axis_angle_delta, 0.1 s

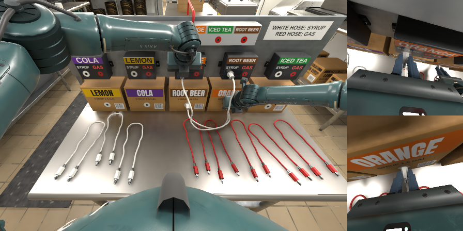R 623 -266 52, 59 0 -81, 0 -100 0, 16. L 625 -36 227, 58 -1 -82, -1 -100 0, 14. Base. Head 0 46. Camera 111 0 521, 70 0 -72, 0 -100 0

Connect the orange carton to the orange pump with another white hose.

right position: -0.2 0.0 0.0; rotation: 0.22 0.87 0.43 0.2; gripper: 0.0
left position: 0.6 -0.1 0.1; rotation: -0.71 0.71 0.00 0.4; gripper: 0.0
base: 0.0 0.0 0.0
head: -0.1 -0.1
